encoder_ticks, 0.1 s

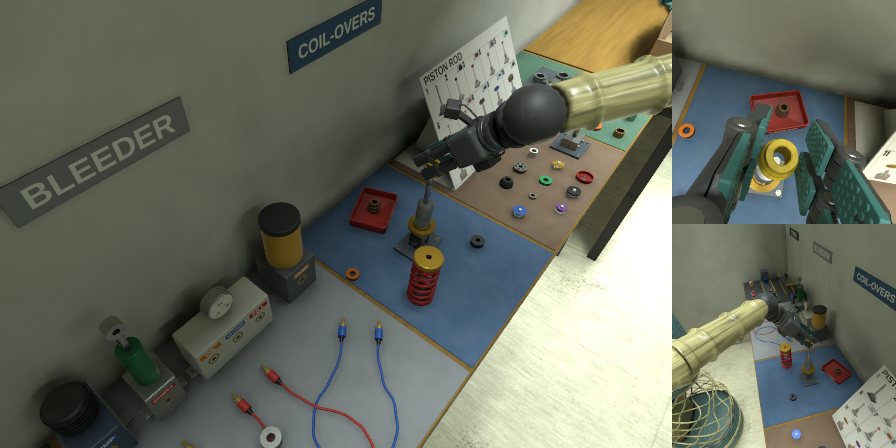R joints 140 49 51 117 -99 -60 -111, 773 -232 251, 65 -1 -76, -2 -100 0, 32. Torso joints 485. Camera 429 372 818, 48 -47 -74, -71 -70 -1
3646,2606,2633,3376,922,1366,783,32,485

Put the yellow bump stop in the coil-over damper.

3645,2606,2632,3378,920,1367,785,0,484
